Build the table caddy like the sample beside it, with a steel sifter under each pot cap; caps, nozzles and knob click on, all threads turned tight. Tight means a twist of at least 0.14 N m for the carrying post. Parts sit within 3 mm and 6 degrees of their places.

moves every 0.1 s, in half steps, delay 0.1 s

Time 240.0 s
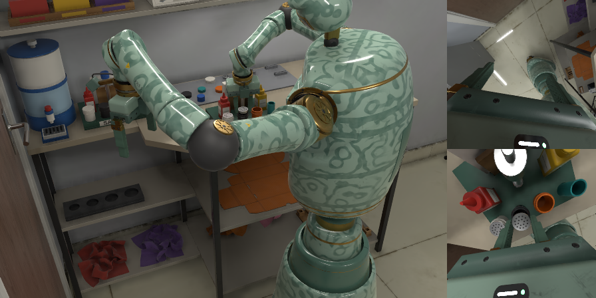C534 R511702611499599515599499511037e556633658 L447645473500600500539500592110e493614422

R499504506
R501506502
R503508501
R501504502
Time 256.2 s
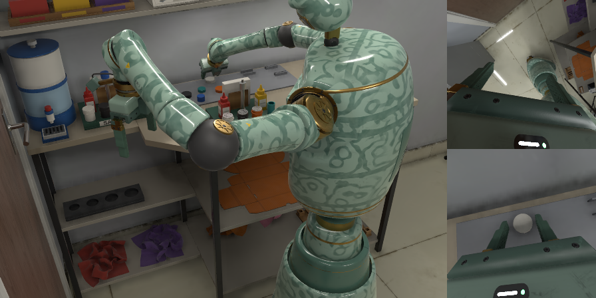C534 R478713710477577560593500536056e558651658 L447645473500600500539500592110e493614422

R500522500
R502516499
hold
hold
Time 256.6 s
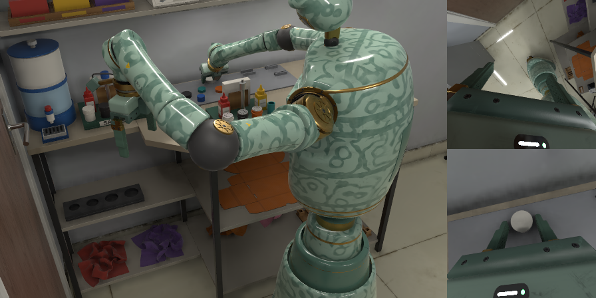C534 R478718710477577560593500536056e557653656 L447645473500600500539500592110e493614422

hold
R501500502500500500460
R501500502502500499460
R501502502502500499460
R500500500500500500490
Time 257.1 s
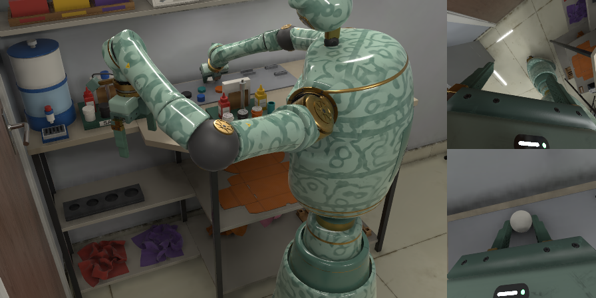C534 R478718710477577560593500536043e557653656 L447645473500600500539500592110e493614422

R501492497500500500490
R501474494500500500490e507480507
R506458475500504500500
R510452444500508500500
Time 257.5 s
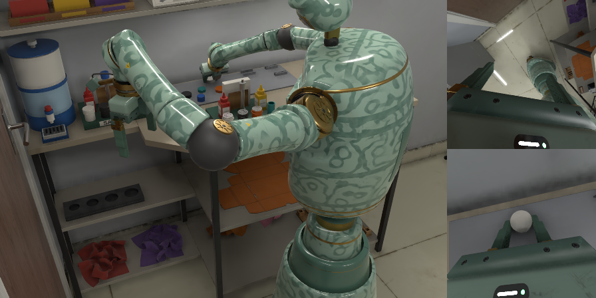C534 R478716709477576560593500536043e558651657 L447645473500600500539500592110e493614422

R512452420500510500500
R513450410500512500500
R515452406499514498500
R514452405499514498500
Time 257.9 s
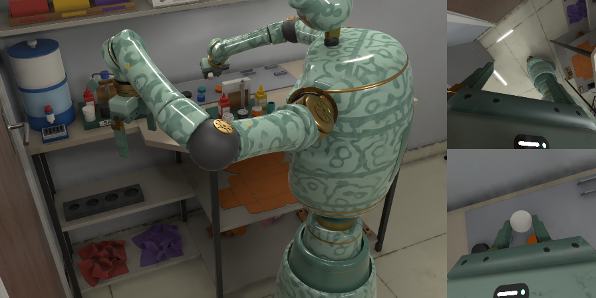C534 R480706695480576562595500530043e562646660 L447645473500600500539500592110e493614422

R514454405500512500500e487474498
R514454405502512499500
R515454406502514499500
R514452405500514500500
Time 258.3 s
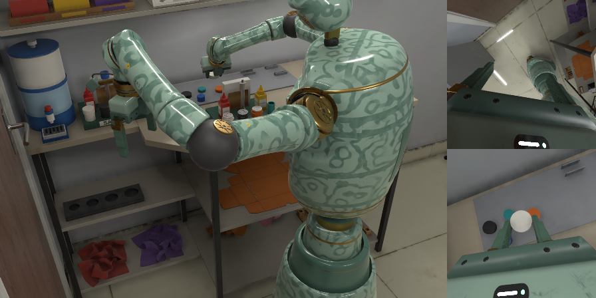C534 R484696675486576563598500521043e561641660 L447645473500600500539500592110e493614422

R514452405500514500500
R514454405499514498500
R513460403499514498500
R514468400500514500500
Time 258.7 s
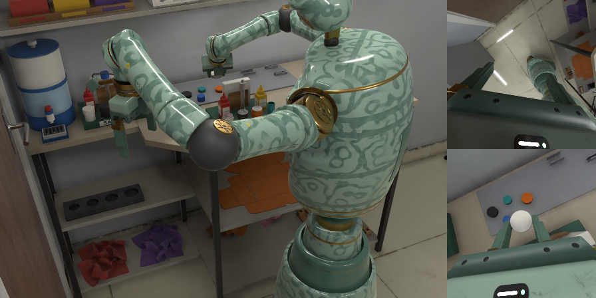C534 R487687655492576564599501512043e554634657 L447645473500600500539500592110e493614422

R514480397500514500500
R516490396500514500500
R515500395500514500500
R515506395499516498500
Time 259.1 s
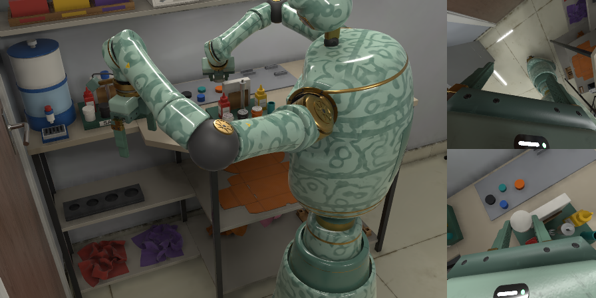C534 R490682634498576565600501502043e542623648 L447645473500600500539500592110e493614422

R516518396499516498500
R516534403500514500500
R514550412500512500500
R514560419500510500500
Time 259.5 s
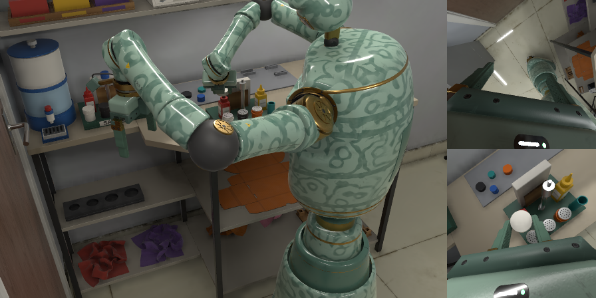C534 R494686613505576565600500492043e530617632 L447645473500600500539500592110e493614422

R511558434498508501500e462538450
R507548458498504501500e476536468
R504532479498502501500e488524484
Re495516496
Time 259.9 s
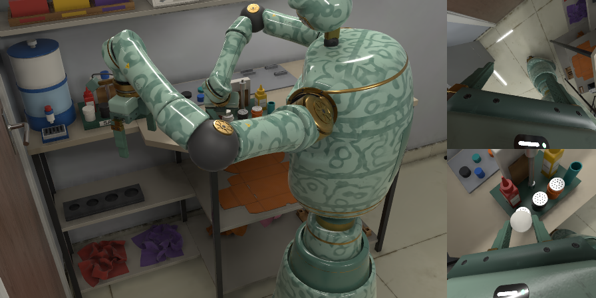C534 R496698599510576564599500485043e522623621 L447645473500600500539500592110e493614422

hold
hold
hold
hold
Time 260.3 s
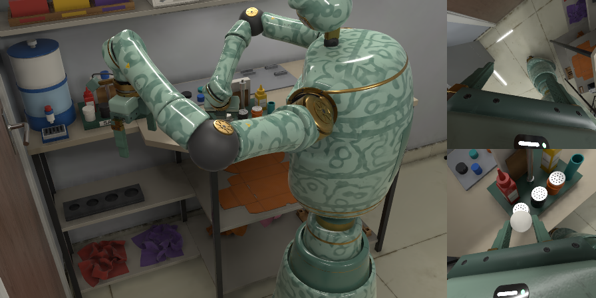C534 R496700598509577564599500485043e521625621 L447645473500600500539500592110e493614422

hold
R501498502
hold
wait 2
R505502516511500498500
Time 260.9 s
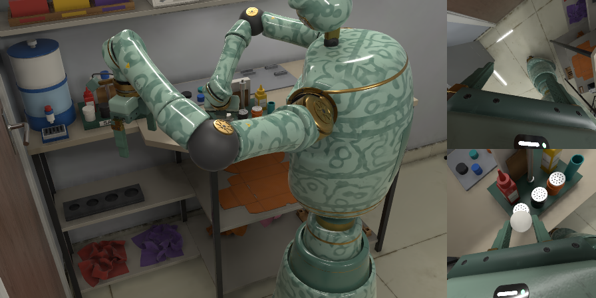C534 R496700598509577564599500485043e521625621 L447645473500600500539500592110e493614422

R507504531521500496500
R507506531525500494500
R505508523523500495500
R503510512
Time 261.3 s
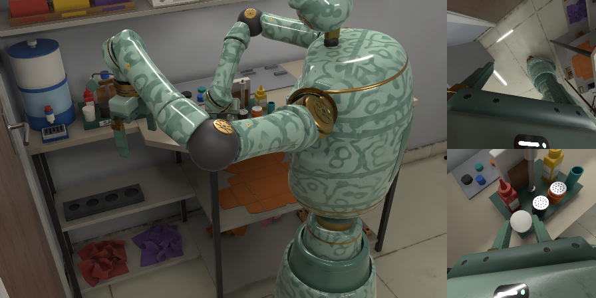C534 R497701604512567573599499485043e520624618 L447645473500600500539500592110e493614422

R503510505504500500500
R504506507
R504502510497500499500
R502502508487500501500
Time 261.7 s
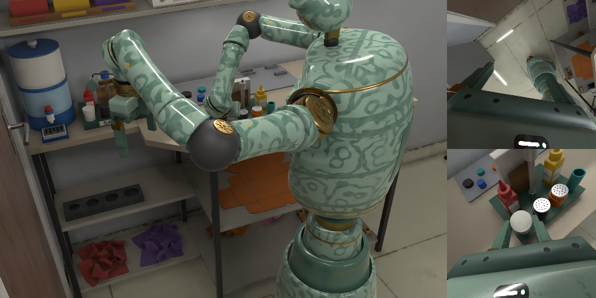C534 R498703605512564576599499485043e519626616 L447645473500600500539500592110e493614422

R502506503476500503500
R503508501473500505500
R503506501475502506500
R500504500485502502500
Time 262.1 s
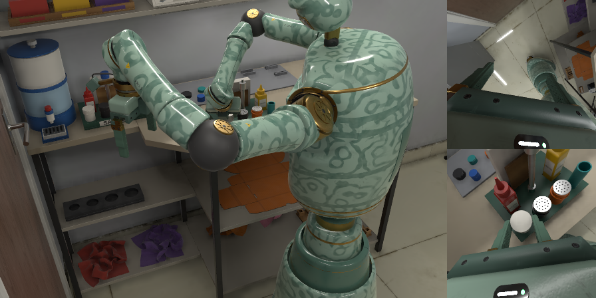C534 R498704606510575565599499485043e523627625 L447645473500600500539500592110e493614422

hold
R502500499
hold
hold
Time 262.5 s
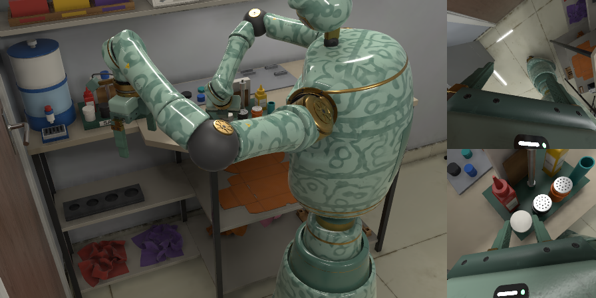C534 R498705606510578561599499485043e525628629 L447645473500600500539500592110e493614422

R500502500
R500508500
R501512502
R504514502
